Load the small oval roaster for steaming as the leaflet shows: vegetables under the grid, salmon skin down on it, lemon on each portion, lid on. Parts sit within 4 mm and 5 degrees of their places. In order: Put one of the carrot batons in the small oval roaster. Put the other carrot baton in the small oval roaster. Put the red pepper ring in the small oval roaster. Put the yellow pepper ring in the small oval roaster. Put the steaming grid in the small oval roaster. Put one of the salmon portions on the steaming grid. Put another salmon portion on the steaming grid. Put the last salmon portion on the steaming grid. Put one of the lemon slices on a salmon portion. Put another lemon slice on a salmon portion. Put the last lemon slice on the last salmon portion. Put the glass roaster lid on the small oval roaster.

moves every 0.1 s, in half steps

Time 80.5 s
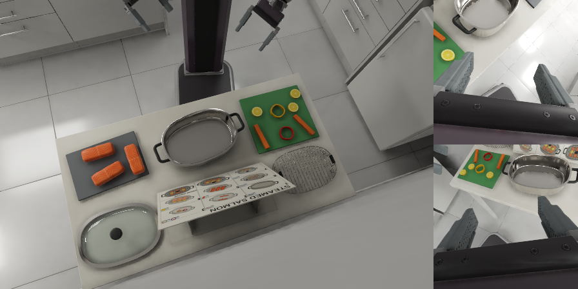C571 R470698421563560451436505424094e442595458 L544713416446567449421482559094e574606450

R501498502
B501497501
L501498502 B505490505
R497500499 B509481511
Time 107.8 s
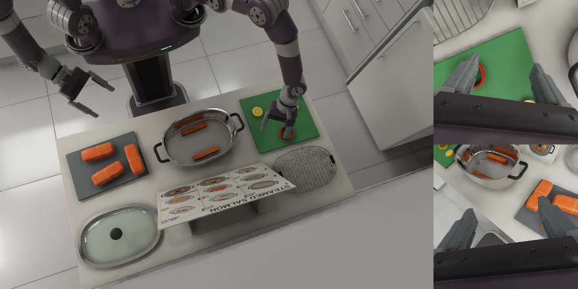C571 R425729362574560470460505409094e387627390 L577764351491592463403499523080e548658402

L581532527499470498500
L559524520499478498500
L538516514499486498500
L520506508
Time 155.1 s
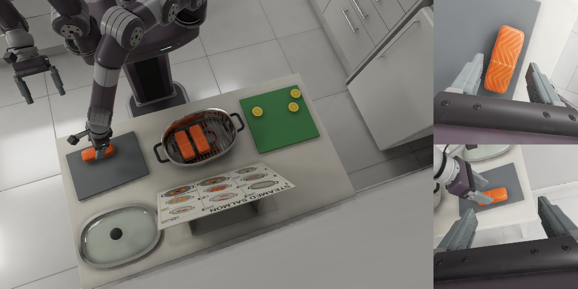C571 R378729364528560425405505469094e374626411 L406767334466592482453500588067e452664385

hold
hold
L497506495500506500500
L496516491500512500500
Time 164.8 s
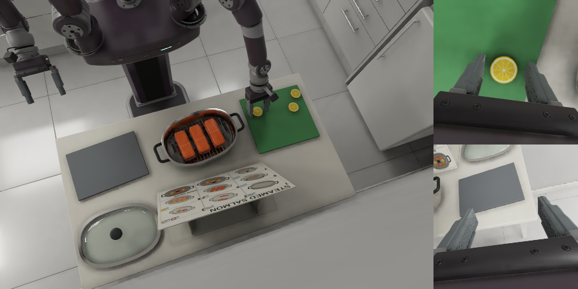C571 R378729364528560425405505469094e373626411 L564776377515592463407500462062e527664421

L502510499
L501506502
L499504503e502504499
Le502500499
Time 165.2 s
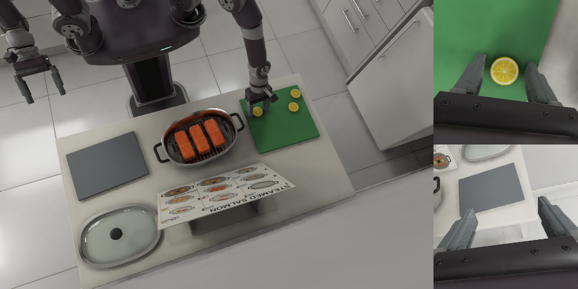C571 R378729365528560425405505469094e373626411 L564777377515592463407500462062e527666421

hold
hold
L500498500498500501477
hold
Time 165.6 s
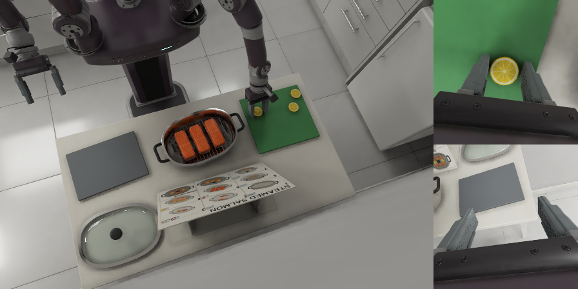C571 R378729365528560425405505469094e373626411 L564777377515592463407500462043e527666421

hold
hold
hold
hold
L500484500
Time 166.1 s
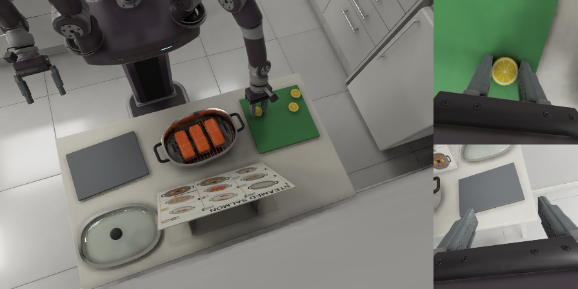C571 R378729365528560425405505469094e373626411 L564777377515592463407499462041e527666421

L500466500
L496442500
L488422495500498500500
L469424482500496500500
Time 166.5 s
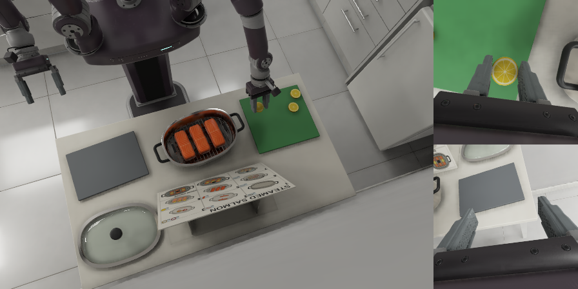C571 R378729365528560425405505469094e373626411 L563765376516591462408500461041e525654422

L448436468502496499500
L431456456
L419476451501498502500
L417492450501496502500
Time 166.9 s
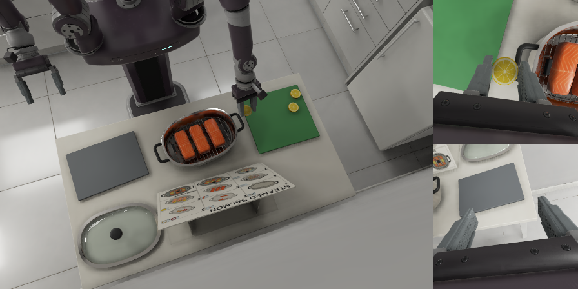C571 R378729365528560425405505469094e373626411 L546755366517592464409501458041e516644418

L417500450
L417504450498498501500
L417506450498496501500
L425506457
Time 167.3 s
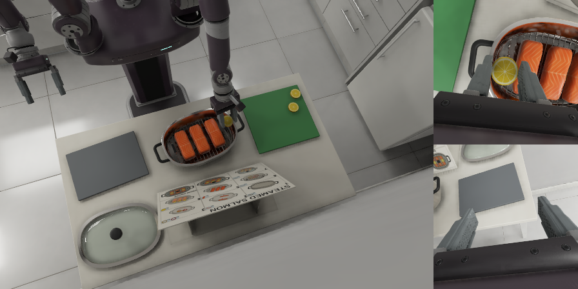C571 R378729365528560425405505469094e373626411 L528756355518592464410501456041e507643410

L437506464501498502500
L455504473
L473502482498500501500
L487500493
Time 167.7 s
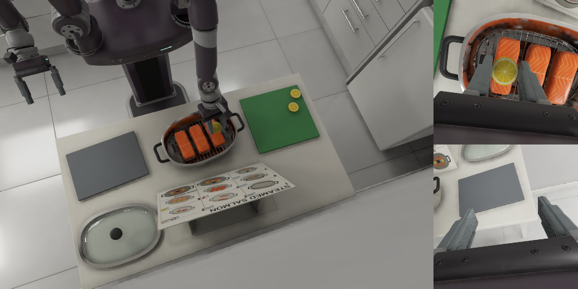C571 R378729364528560425405505469094e373626411 L519757350518592464411500455041e502644404

L496498500
hold
hold
L502512499
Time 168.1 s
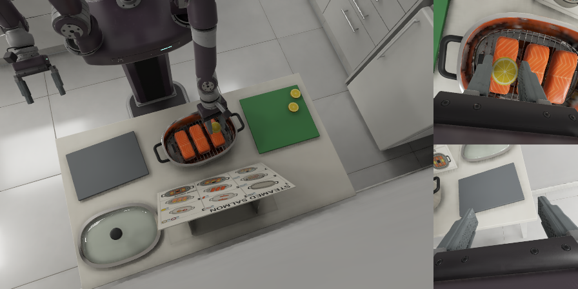C571 R378729364528560425405505469094e373626411 L518757350518591464411500455041e501644404

L502524499
L501530502
L501532502
L501526502
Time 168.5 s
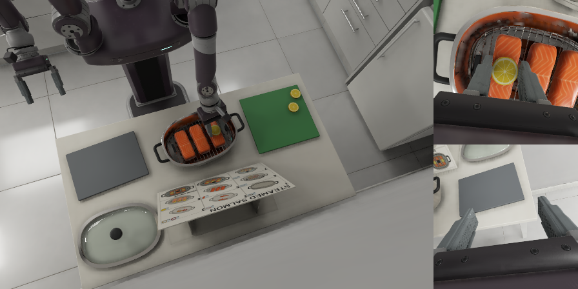C571 R378729364528560425405505469094e373626411 L518764350518592464411500455041e502650404

L501516502
L501508502
L501502502500500500511
hold
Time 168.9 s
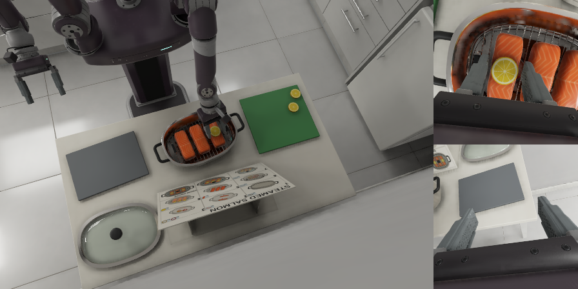C571 R378729364528560425405505469094e373626411 L519766350518592464411500455052e502653404

hold
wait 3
L500482500
L505462502
L526450512500498500500
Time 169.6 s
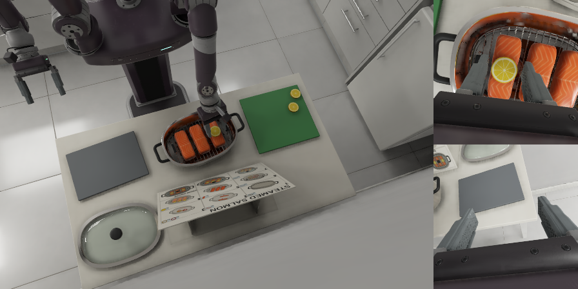C571 R378729364528560425405505469094e373626411 L519762350518592464411500455052e502649404

L550448524500496500500
L575466534500494500500
L592486541500494500510
L598498545500494500500
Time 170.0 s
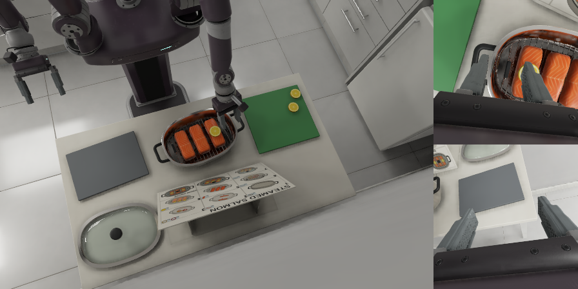C571 R378729364528560425405505469094e373626411 L531754355519591464412500452052e509642410

L601502545500494500500
L600506544499494498500
L598512545499494498500
L598516545
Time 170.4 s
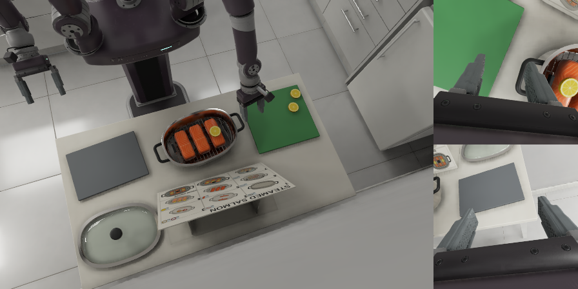C571 R378729365528560425405505469094e373626411 L556756366521591464414499448062e521645415

L598520545499494498500
L598524543499492498500
L598528543
L598530543501494497500
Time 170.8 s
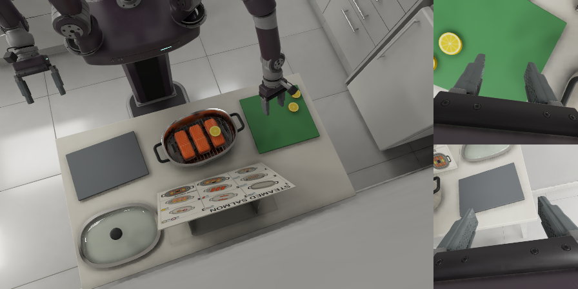C571 R378729365528560425405505469094e373626411 L578761375522591465416499445062e535651418

L593532543499494498500
L584532538499494498500
L574528532
L555520524499496498500
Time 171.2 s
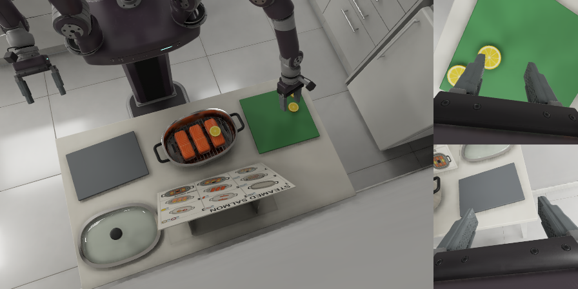C571 R378729365528560425405505469094e373626411 L597768383524591465418499442062e548659421

L535514516
L515506508
hold
L500496500
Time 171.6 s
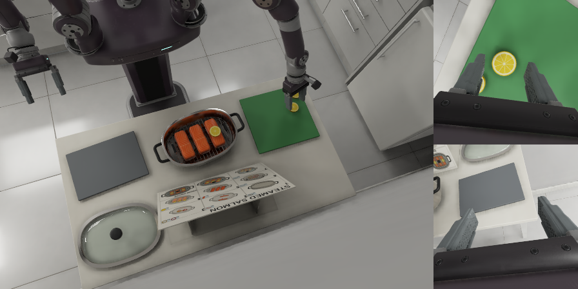C571 R378729365528560425405505469094e373626411 L602770385524591465419499441062e551662423

hold
L500500500
L504506496
L506514490
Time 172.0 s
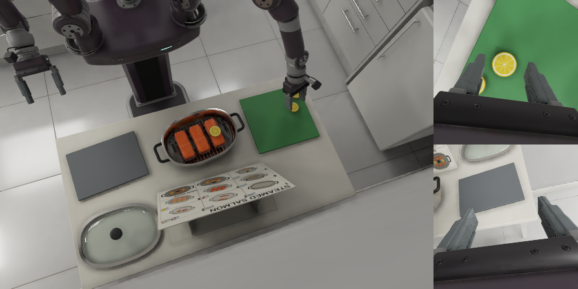C571 R378729365528560425405505469094e373626411 L602771385525590465419500441062e551663422

L504522491
L503528496
L500522500
L500512500
